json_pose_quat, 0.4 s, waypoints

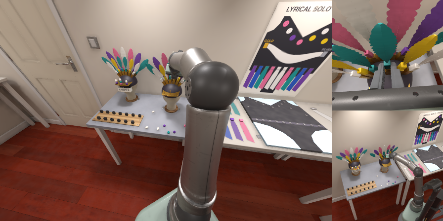R 629 -270 307, 65 -38 -66, -59 -80 -13, 12. Base. Head -27 40. Camera 8 111 611, 68 -35 -64, -45 -89 0
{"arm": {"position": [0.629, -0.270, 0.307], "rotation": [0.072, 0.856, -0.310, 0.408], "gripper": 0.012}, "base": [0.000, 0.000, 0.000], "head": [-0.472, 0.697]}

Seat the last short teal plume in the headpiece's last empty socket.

{"arm": {"position": [0.631, -0.269, 0.290], "rotation": [0.071, 0.857, -0.310, 0.404], "gripper": 0.000}}
